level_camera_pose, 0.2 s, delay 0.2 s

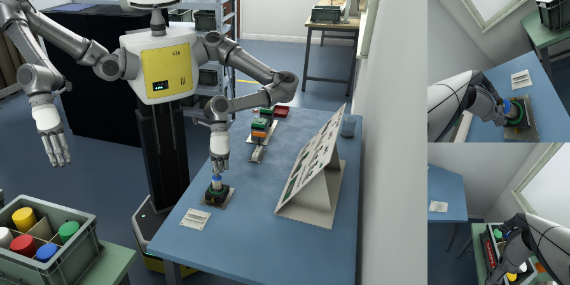R -484 553 866, 0 100 0, 44 0 -90, 104, tips 9 -10 133, 25 112 135, 7 113 135, -11 113 131. L -15 731 969, 1 100 0, -4 0 100, 1, tips 18 -38 123, 19 -64 124, 7 -47 73, -11 -45 64. Base. Camera 841, -2 53 85, 100 4 0
R379638467500600500544500410104t500500500i500500500m500500500r500500500 L496683492501600500496500600001t500500500i500500500m500500500r500500500 B500500500

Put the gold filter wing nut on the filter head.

L496683492501600500496500600000t499497499i500503499r500500501
